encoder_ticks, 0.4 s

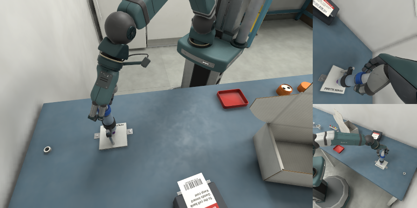R joints -6 32 75 34 -26, 736 66 162, 10 -25 -96, 90 44 -2, 45, tips 17 17 125, 21 76 125, 4 77 125. Torso joints 487. Base. Camera 865 391 576, -47 -41 -78, -66 75 0
1984,2414,2901,2437,1756,45,17,17,125,21,76,125,4,77,125,487,0,0,2048

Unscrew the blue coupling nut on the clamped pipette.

2005,2431,2868,2487,2120,36,16,23,125,21,73,125,4,73,125,487,0,0,2048
